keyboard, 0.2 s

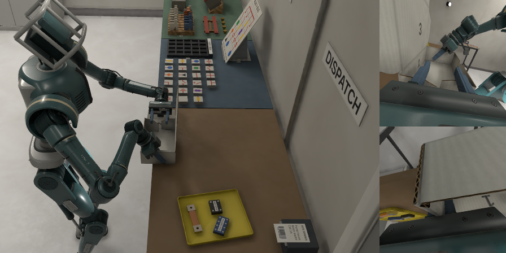R -77 1196 1156, 56 83 -2, -2 3 100, 10. L -104 1145 1353, -1 2 -100, -100 0 1, 59. Base. Camera 2125, 2 66 75, 100 -3 0

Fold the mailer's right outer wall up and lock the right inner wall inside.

R> x3
